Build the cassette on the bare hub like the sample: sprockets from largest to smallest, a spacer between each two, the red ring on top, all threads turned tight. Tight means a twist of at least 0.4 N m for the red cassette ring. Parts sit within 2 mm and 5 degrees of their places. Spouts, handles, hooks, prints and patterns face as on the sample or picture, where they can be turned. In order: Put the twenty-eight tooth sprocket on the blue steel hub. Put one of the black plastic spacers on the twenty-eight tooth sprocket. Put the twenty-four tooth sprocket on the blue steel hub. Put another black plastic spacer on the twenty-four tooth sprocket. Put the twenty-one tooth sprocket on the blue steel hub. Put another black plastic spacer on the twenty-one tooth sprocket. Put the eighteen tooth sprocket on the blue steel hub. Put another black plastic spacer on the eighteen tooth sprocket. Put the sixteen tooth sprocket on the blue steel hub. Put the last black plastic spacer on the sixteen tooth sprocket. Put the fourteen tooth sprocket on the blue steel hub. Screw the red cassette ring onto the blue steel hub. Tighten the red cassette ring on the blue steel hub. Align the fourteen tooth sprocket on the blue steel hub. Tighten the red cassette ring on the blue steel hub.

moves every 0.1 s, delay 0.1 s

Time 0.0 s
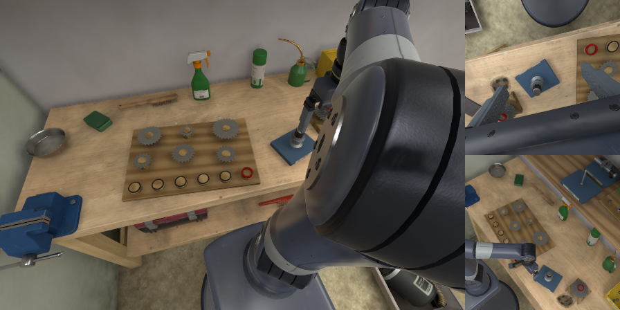C554 R557595343500600499405500470110e525522267

hold
R497503503
R491507508
R482514517
R473520524
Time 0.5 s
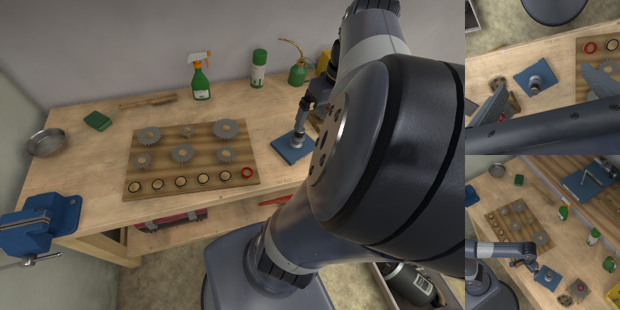C554 R553598347500600499405500470110e526522270

R468525529
R466526531
R465527532501501501500
R464527532
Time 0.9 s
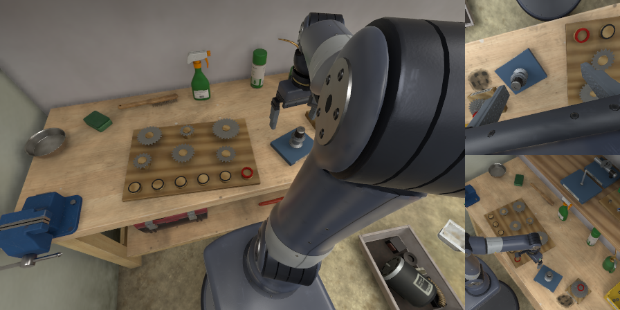C554 R539610360501600499405500470110e529522282

R464527532
R464527532
R465527532
R465527532500501501500
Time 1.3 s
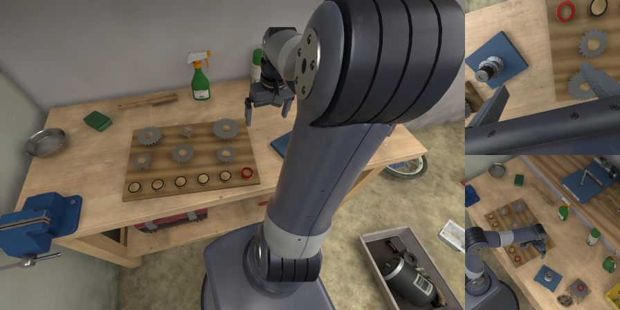C554 R524621373501600499404500470110e527524298

R465527532
R465527532501501500500
R465527531
R466526531
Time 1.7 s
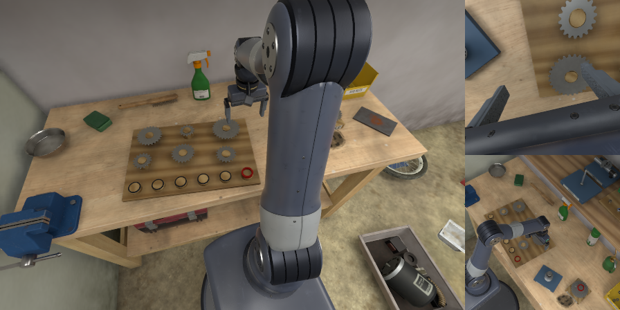C554 R508633387501600499404501472110e521531316

R466526531
R467525530
R473521524
R481515517
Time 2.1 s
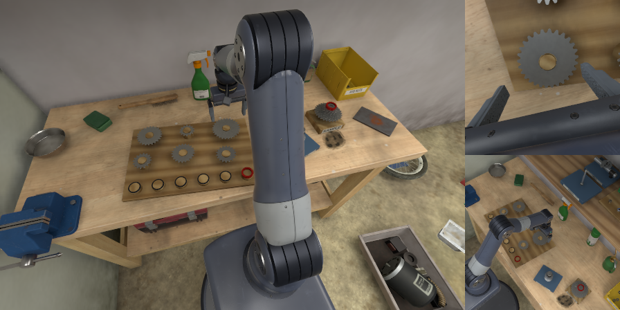C554 R494644399501600499404501472110e513541330

R490507509
R497502503
R501500500
hold
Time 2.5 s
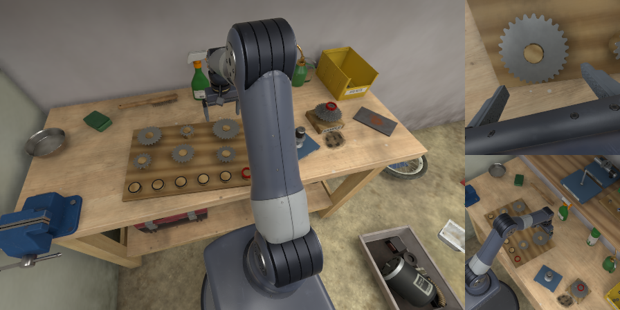C555 R489647399501600500404500471110e510545330

hold
hold
hold
R502498499
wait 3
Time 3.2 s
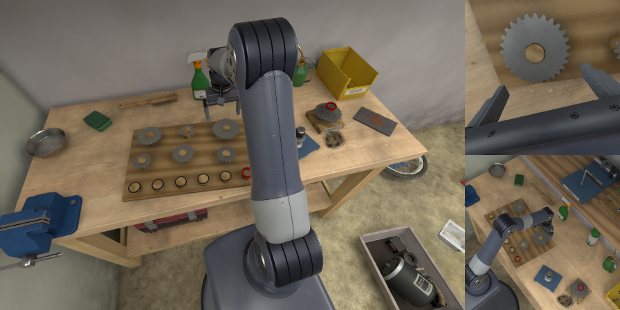C555 R489647399500600500404500471110e510545330

R501505499
R501511499500501501500
R502517500
R502519501
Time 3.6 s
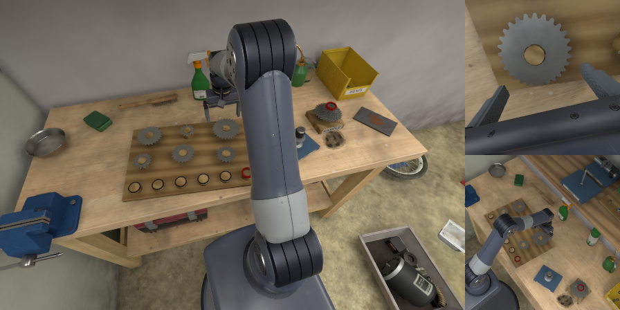C555 R490652399500600500404500472110e510546331

R502519500
R502518499
R502511496
R502505493
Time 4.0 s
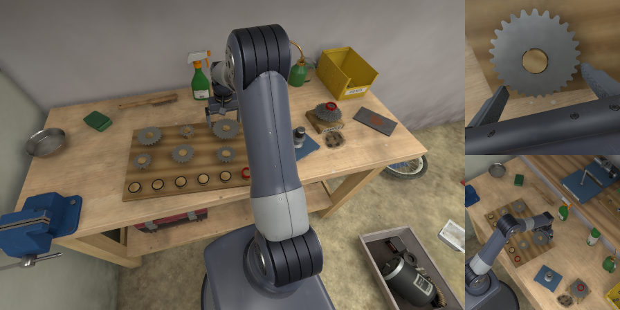C555 R490659399500600500404500472110e509549334

hold
R501499497
hold
R501499499500500500488
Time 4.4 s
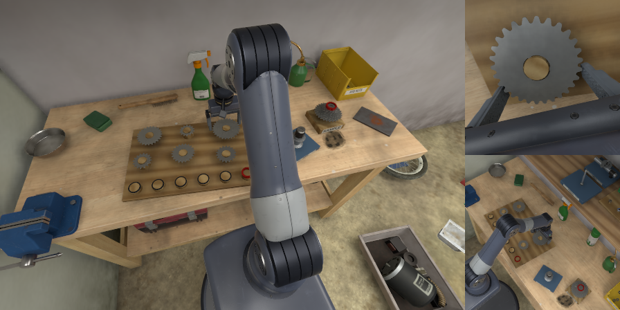C555 R490659397500600500404500472110e509548334

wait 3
R501498500
R501497500500500500492
R501496500
hold
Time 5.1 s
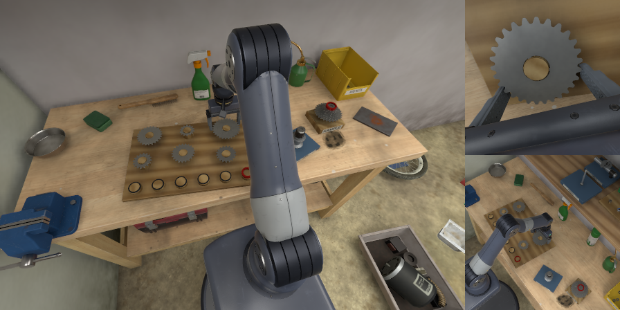C555 R490659397500600500404500472106e509548333

hold
hold
R501497500
hold
R501497500501500499500
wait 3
R501497500500500498500
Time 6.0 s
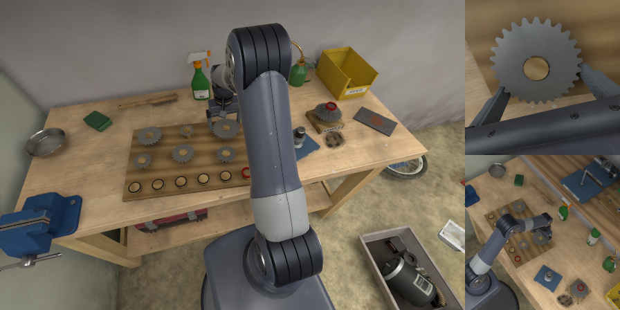C555 R490659397500600500404500472106e509548333

hold
hold
R501497499501500498500
hold
hold
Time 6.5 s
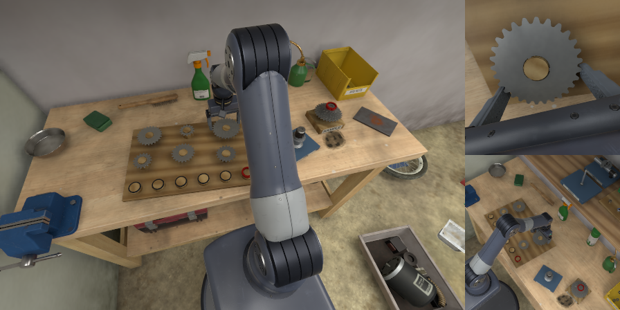C555 R490659398501600500404501472106e509548333

R501497499501500498500
hold
R501497499501500497500
hold
hold
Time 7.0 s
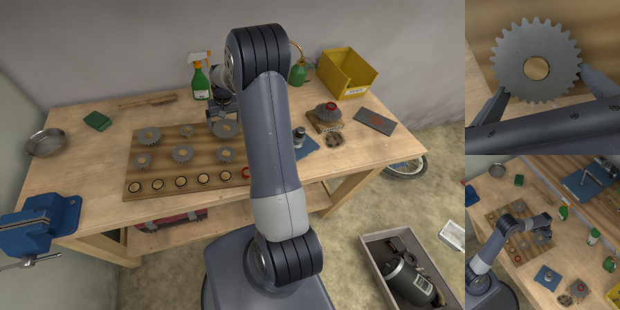C554 R493658400502600501404502473106e511547336

hold
R501498499501500497500
hold
hold
R501497499501500497500
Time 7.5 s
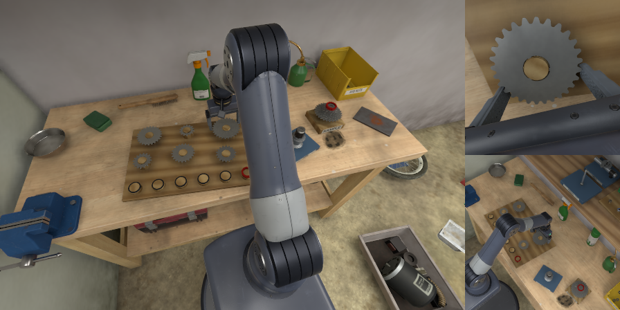C554 R493658400502600501404502472106e511547336

R501497499501500496500
hold
hold
hold
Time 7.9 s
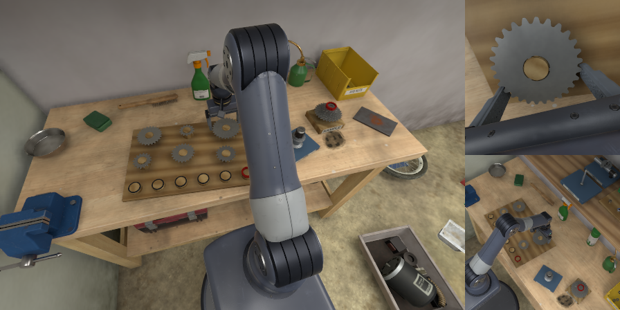C554 R493658400503600501404504472106e510547336

R501498499501500496500
hold
hold
R501497499501500496500
hold
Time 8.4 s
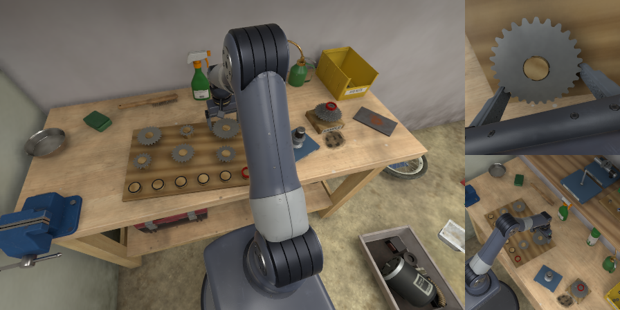C554 R493658400504600501404504472106e510547335

R501497499501500496500
hold
R501498499501500496500
hold
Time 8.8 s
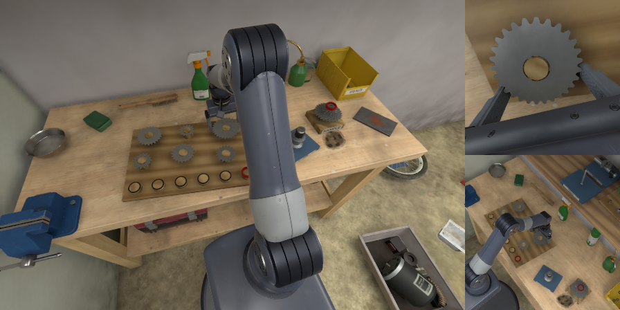C554 R493658400505600502404505472106e510547335

R501497499501500496500
hold
R501497499501500496500
R501498499501500496500
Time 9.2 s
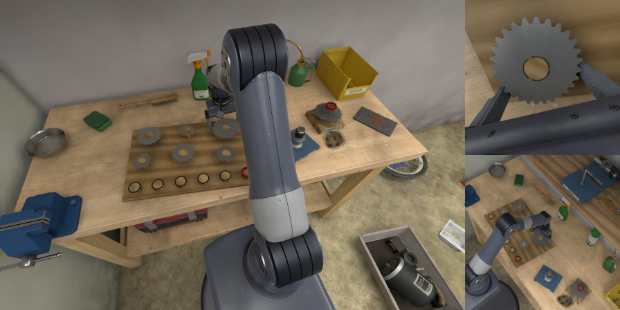C554 R493658400506600502404506472106e510547335

hold
R501498499501500496500
R501496499
R501495499
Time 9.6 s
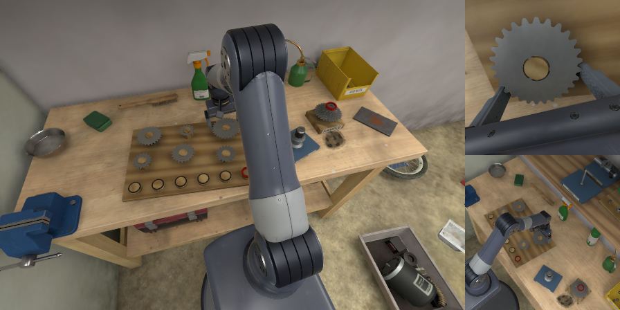C554 R493658400507600502404507472106e509547335

hold
hold
hold
R501499499
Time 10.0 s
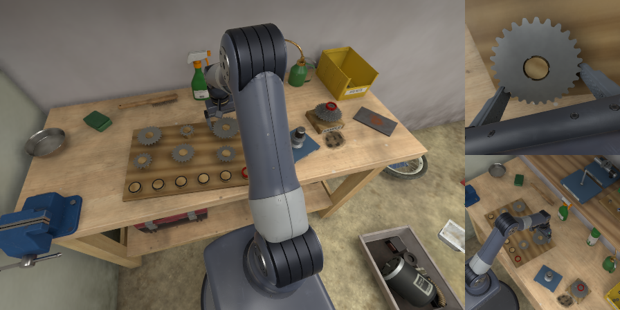C554 R493657400510599503404510472106e509547335

R502501499
R502501499500500500500
R501500499500500499500
R501500499
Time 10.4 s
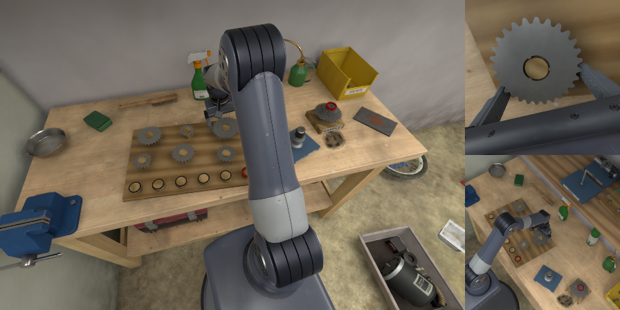C555 R491658398510599503405511471106e506548332

hold
hold
R502500499501500499500
hold
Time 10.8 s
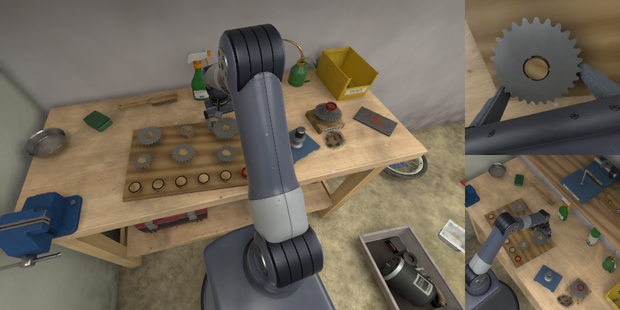C555 R491658398511599503405511472106e506548332

hold
R501498499500500499500
hold
R501499499500499499500
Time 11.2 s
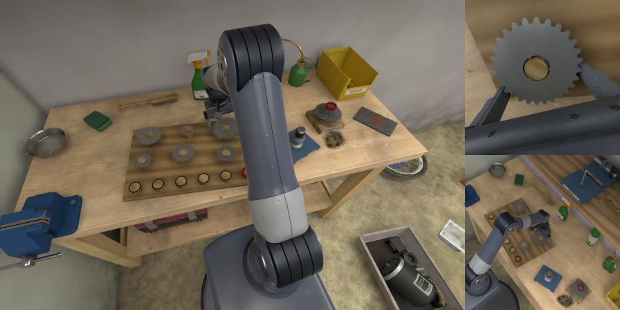C555 R491658398512599504405513472106e506548332

hold
R502499499500500499500
R502497499
R501496499
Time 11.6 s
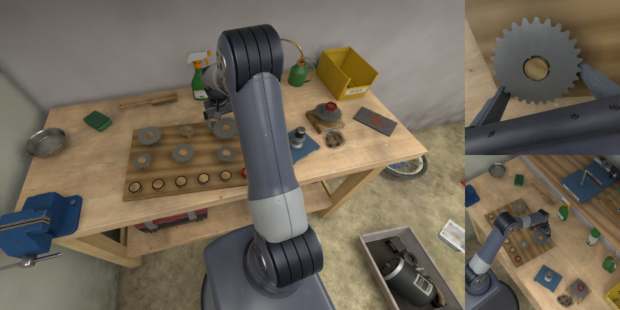C555 R491658398513599504405514472106e506548332

hold
R501498500
hold
hold
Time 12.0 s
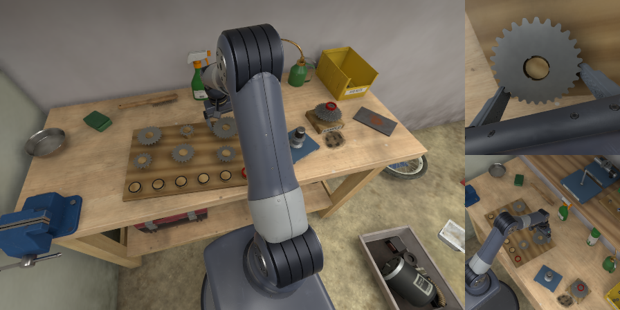C555 R491658398514599504405514471106e506548332

R500490499500501501500
R501481498500502501500
R508473497500503502500
R516471497500504503500
R530474495499507503500
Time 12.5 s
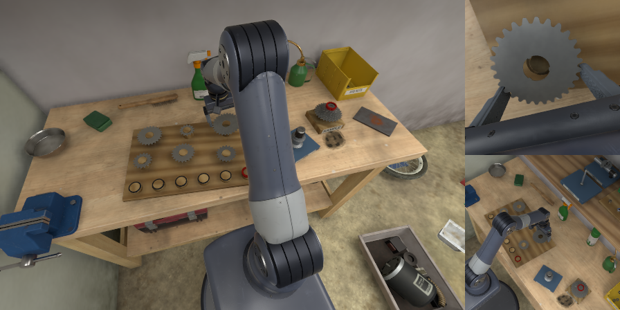C555 R493650397511599504404512475106e509543328

R542479493499509504500
R548482492499509505500
R549482492499509505500
R548483492499508504500
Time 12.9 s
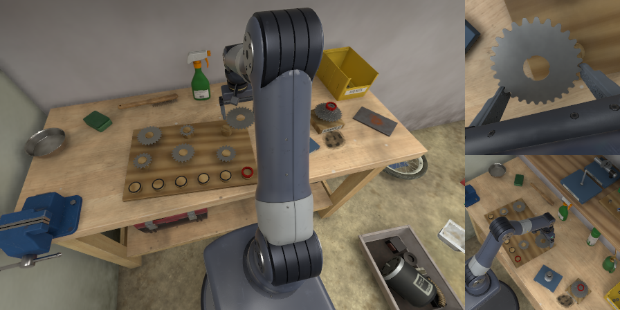C554 R513640397505600501401505488106e522536324

R544484493500507503500
R533488494500505502500
R522492496
R510497498499501500500
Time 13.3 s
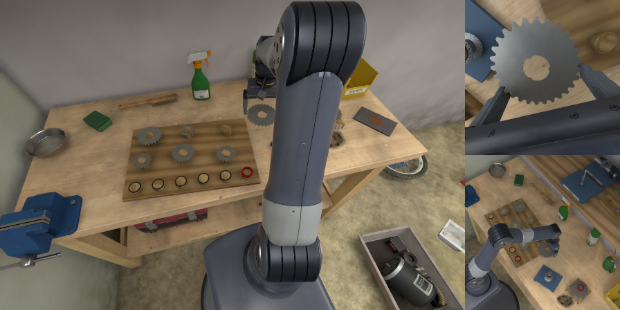C554 R530634395500600501400500497106e529534321

hold
hold
hold
R501499499
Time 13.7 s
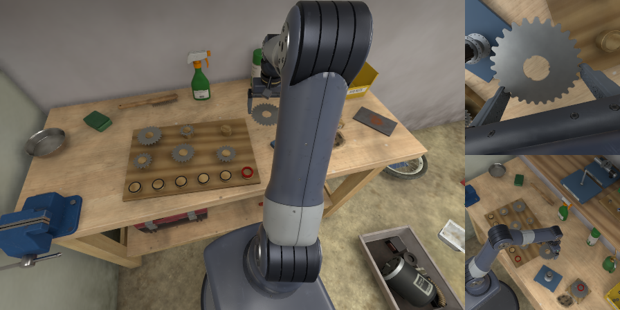C554 R531634395500600500400500498106e529534321

R502499499
R507500497
R514501495500502500500
R526502492500504500500
R536503489500505500500
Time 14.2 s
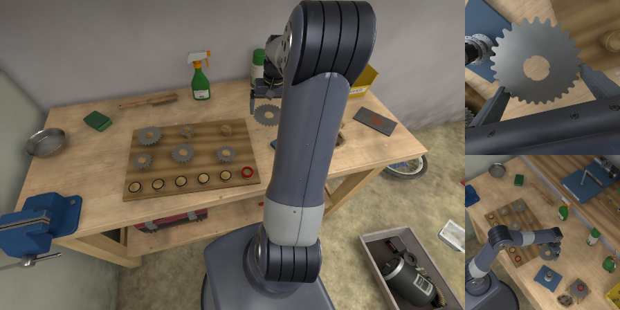C554 R535634394500600500400500500106e532533320

R543504486500507500500
R544504485500508500500
R543505486500507500500
R538506488500505499500
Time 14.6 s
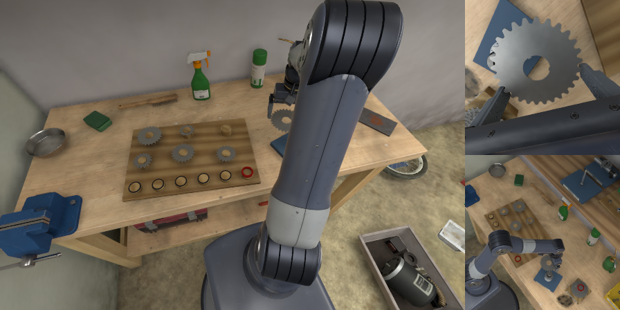C554 R553636388500600500401500510106e539533318

R527508491500503499500
R515508494
R507505497
hold
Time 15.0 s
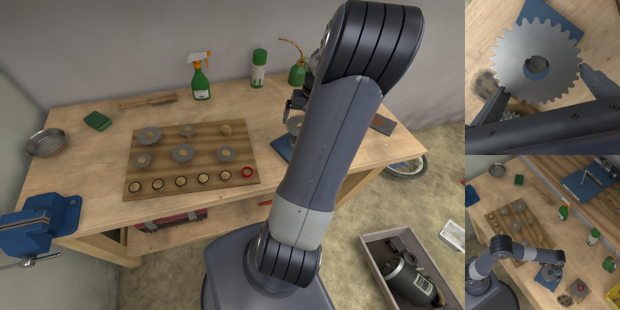C554 R563640385500600500401500514106e542533318

hold
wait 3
R499500500
hold
hold
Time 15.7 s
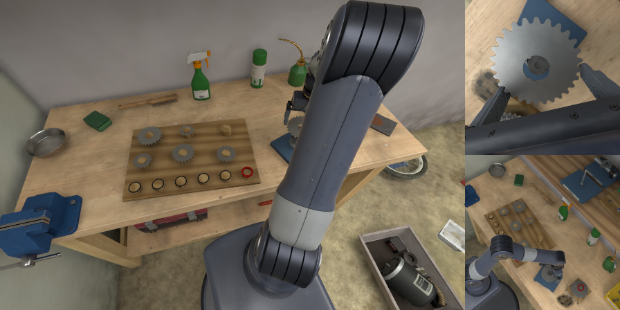C554 R563640385500600500401500514106e542533318

hold
R499500499
R498501499
R498502500
R499503500
R500504499
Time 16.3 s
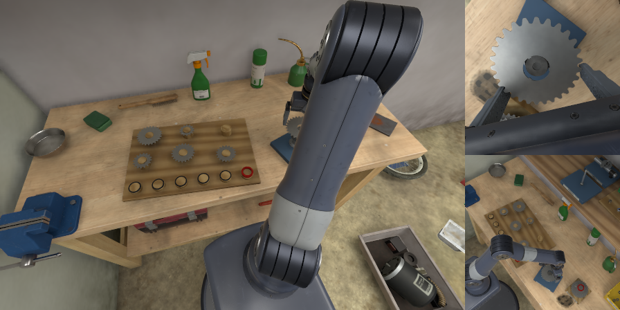C554 R563641385500600500401500514106e542534319

R500505499
R500505499
R500505500
R500505500
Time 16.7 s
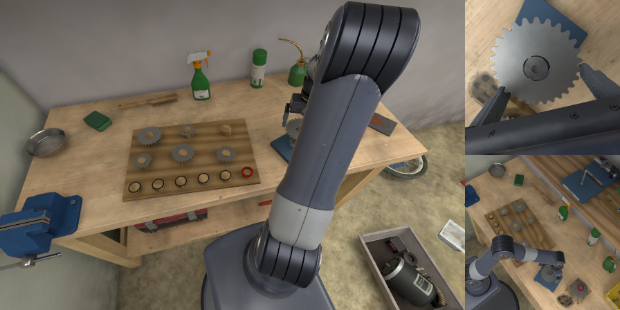C554 R563643385500600500401500514106e542534320

R500504500
R500504500
R500504500
R500504500
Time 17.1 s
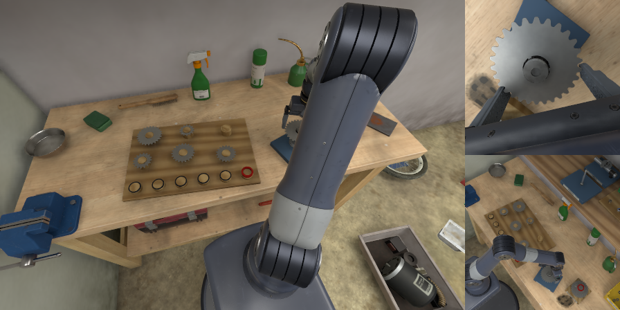C554 R563646385500600500401500514106e543535321

R500505500
R500505500
R500504500
R500504500
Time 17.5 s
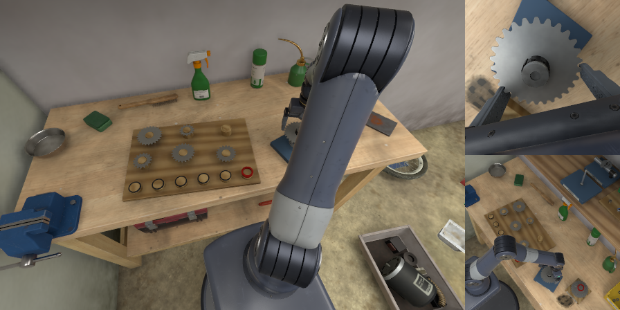C554 R563648385500600500401500514106e543536322

R500505500
R500505500
R500504500
R500503500
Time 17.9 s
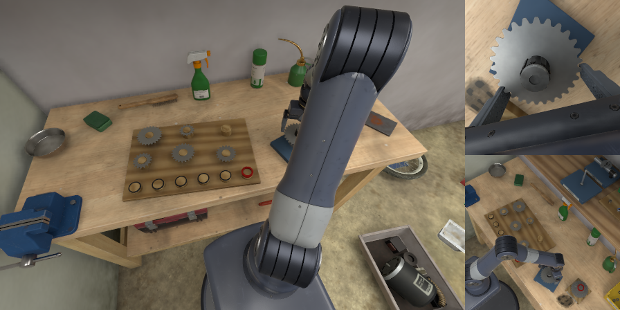C554 R563650385500600500401500513106e543537323

hold
R500499500
hold
hold
hold
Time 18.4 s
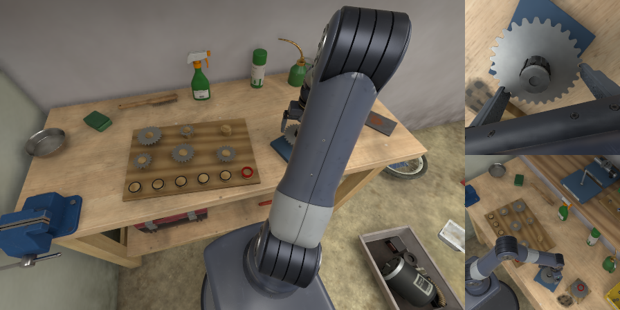C554 R563650385500600500401500513106e543537323

hold
hold
R500500500
R500502500
hold
R500499500
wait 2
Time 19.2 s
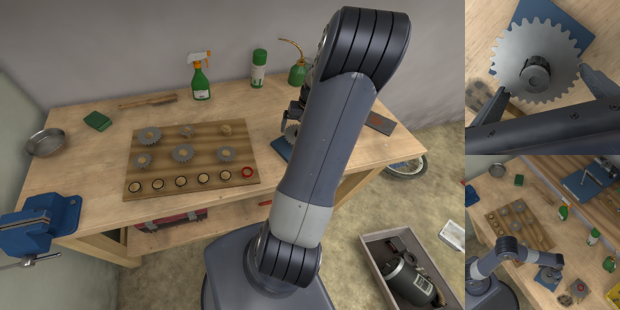C554 R563650385500600500401500514106e543537323

hold
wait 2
R500500500500500500510
hold
R500500500
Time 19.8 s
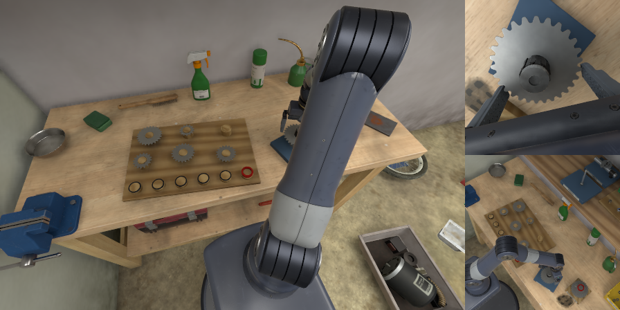C554 R563650385500600500401500513110e543537323

R501497503
R501493507
R501481506
R500468501500500500460
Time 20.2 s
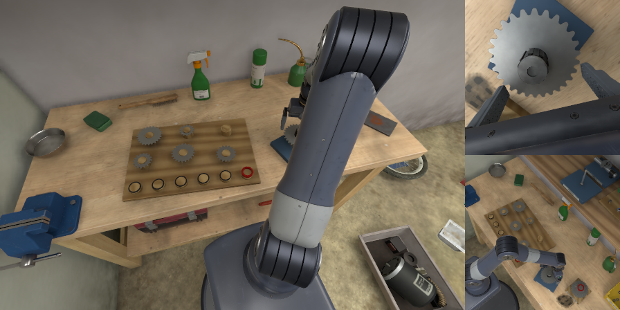C554 R563647387500600500401500514110e543537323

R497464497500500500460
R492469494500500500460
R480482488500497500460
R469497480500494500460
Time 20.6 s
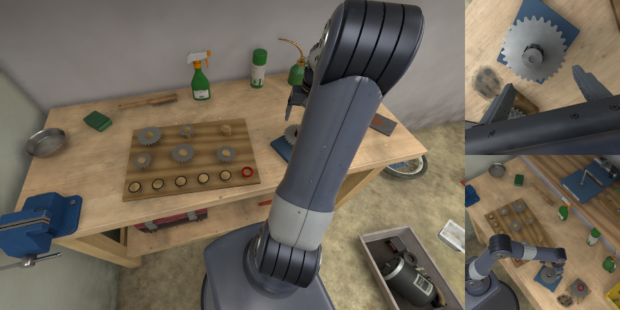C554 R559634385501600500401501512078e539531315

R460506473500492500460
R455509470500489501466
R454509470500487501500
R453510470500486500500
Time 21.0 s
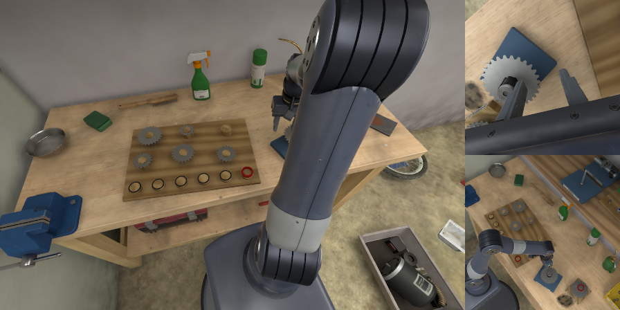C554 R541638373500600500400500496042e532527306

R453510469500486500500
R453510469500485501500
R453509469499485501500
R454509470499486501500
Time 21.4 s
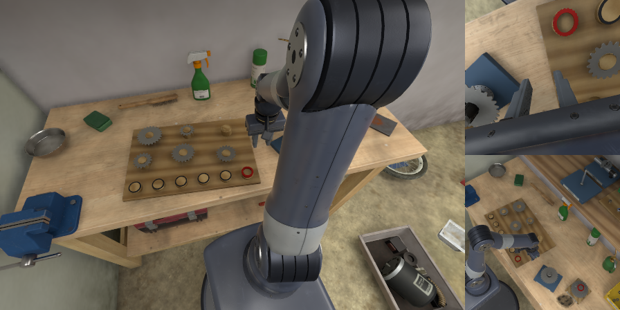C554 R520642360500600500403501475035e526525299

R453510470500487501500
R453511470500488500500
R457515473500491500500
R464521477500494501500
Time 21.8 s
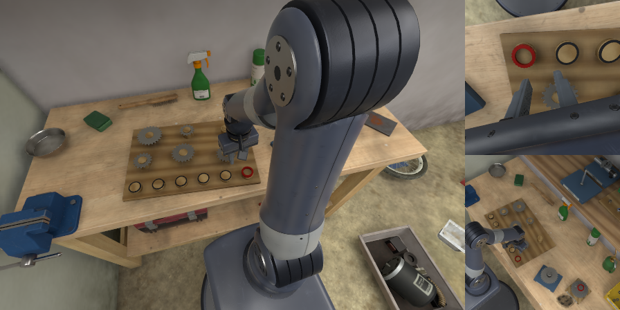C554 R501647347501600501409501458035e520524296

R477523485
R490521494499499501500
R497514498
hold
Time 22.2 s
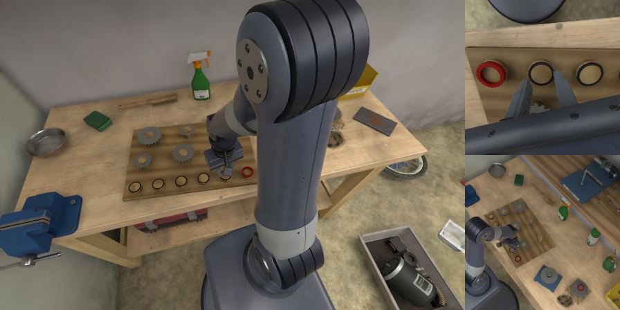C555 R493657340500600500411500455035e514527299

hold
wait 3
R501500501
hold
hold
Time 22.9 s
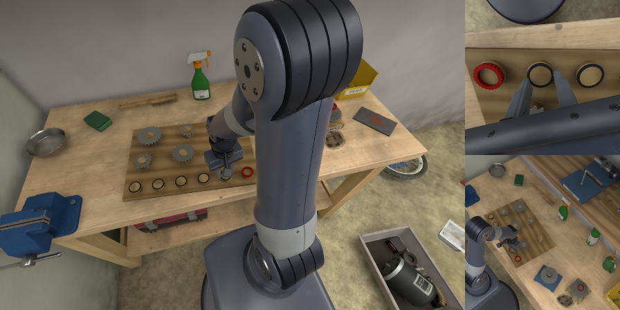C555 R493657341500600500411500455035e514527299

hold
R501500500
R502502500
R503504499
R502505499
R501505500
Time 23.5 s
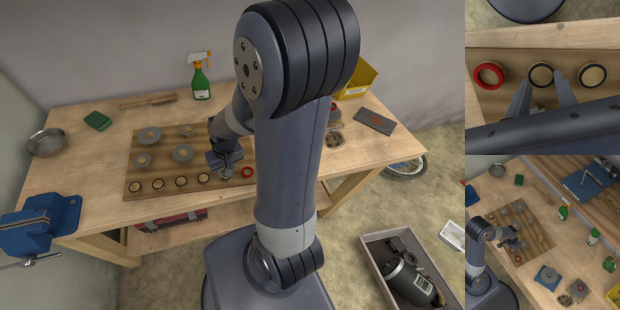C555 R493658340500600500411500455035e513528301

R501505500
R501505500
R501500500
hold
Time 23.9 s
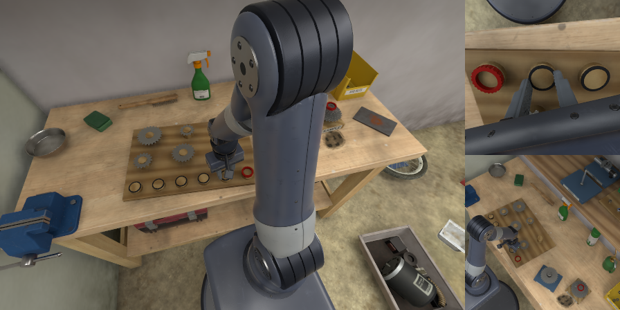C555 R493659341500600500411500455035e513528301

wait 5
R500502500
R500504500
R501500500
hold
hold
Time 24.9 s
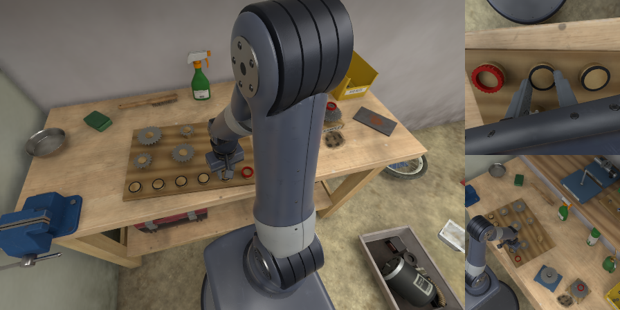C555 R493659341500600500411500455035e513528301

R500500500
hold
hold
R500500500500500500514
R500499500
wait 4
